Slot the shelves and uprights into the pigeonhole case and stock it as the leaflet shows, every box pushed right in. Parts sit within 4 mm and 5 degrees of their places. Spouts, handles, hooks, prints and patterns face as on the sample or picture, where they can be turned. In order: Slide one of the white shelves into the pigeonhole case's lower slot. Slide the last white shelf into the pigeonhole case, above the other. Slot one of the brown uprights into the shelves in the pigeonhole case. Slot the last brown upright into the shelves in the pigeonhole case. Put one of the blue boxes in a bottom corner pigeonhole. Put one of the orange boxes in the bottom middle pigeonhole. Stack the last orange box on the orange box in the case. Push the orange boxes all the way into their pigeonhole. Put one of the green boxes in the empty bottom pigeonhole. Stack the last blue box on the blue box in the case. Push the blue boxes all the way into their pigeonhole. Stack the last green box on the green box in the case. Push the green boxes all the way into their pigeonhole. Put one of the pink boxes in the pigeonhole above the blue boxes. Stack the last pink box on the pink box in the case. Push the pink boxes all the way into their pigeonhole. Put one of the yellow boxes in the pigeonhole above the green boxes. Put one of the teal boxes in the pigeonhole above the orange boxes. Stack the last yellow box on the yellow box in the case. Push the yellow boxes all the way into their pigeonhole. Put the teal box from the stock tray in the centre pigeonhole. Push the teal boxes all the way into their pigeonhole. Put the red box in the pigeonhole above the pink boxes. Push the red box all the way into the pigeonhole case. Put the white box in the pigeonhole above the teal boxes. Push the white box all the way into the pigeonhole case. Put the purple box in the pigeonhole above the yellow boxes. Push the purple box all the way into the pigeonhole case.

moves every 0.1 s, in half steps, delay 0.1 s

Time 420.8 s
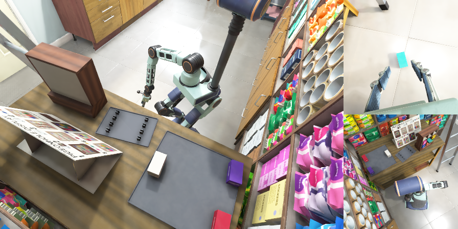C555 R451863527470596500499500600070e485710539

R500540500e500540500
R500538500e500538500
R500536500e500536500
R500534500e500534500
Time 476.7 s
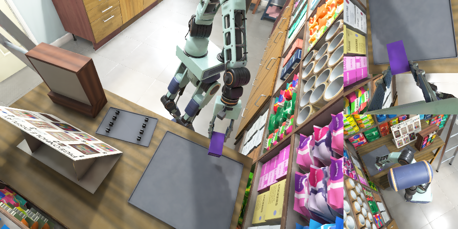C555 R560671344501596473404508528052e546547429

R413482575512498491500
R412482577512498491500
R413482575513498494500
R413480572510498494500
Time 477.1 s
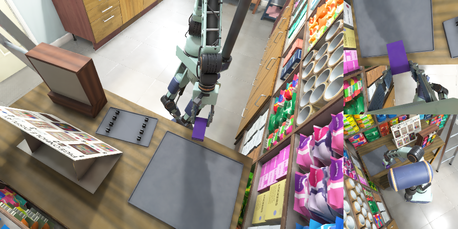C555 R542667360508598481405513527052e535541441

R413480572510498494500
R411482571507500495500
R411482571506500497500
R412482569506500497500
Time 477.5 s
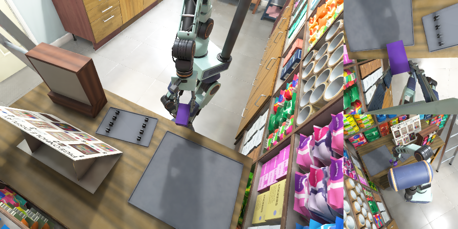C555 R523663376513598488405516527052e530538451

R410482568506500497500
R411484567
R409482566503500499500
R409480566
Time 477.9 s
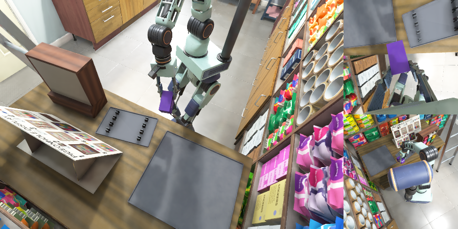C555 R504659391516598491405518527052e528537459

R408482565
R408482565501502503500
R408482565
R407482562498502503500
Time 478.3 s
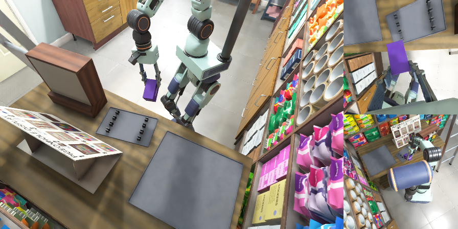C555 R484655405516598491406518528052e525536463

R408484560498502503500
R405482561497502505500
R406482559494502506500
R404482558494502506500
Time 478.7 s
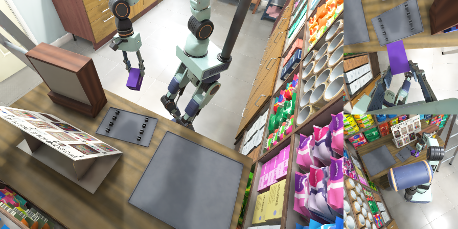C555 R464651419514598489406517528052e520537466

R404482558494502506500
R403482557493504508500
R403482557491504508500
R403482553490504510500
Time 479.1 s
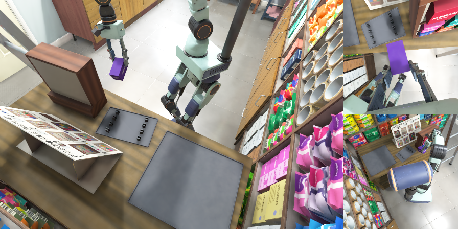C555 R443647431510598483406514529052e512540469

R401482552490504510500
R399482551489504512500
R398482550489504512500
R397480547486504513500
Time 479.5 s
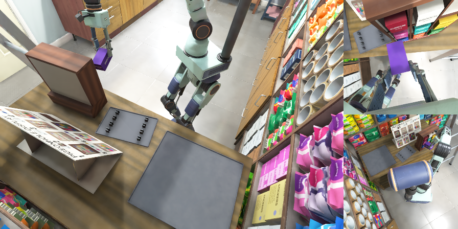C555 R422643443503597475405510531052e502544473

R396482542486506513500
R395482539485506514500
R395482527484506516500
R399484516484506516500
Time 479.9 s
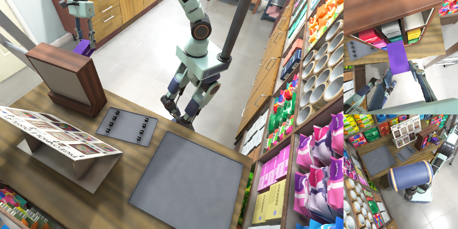C555 R399640453493594465406506533052e490553479

R425488498487504511500
R453494485491502508500
R478496485
hold
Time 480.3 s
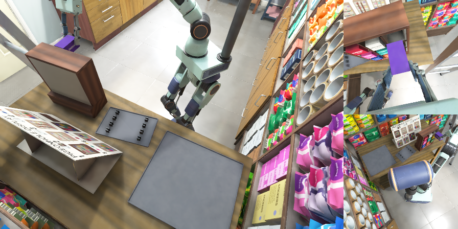C555 R383637454485589457407502536052e481561482

hold
hold
hold
hold
hold
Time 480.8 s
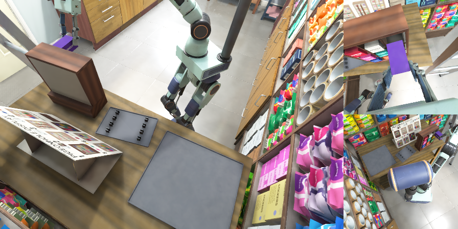C555 R382637453484589457407501536052e481562482

R498500487
R493502473499502502500
R486502455
R481500445
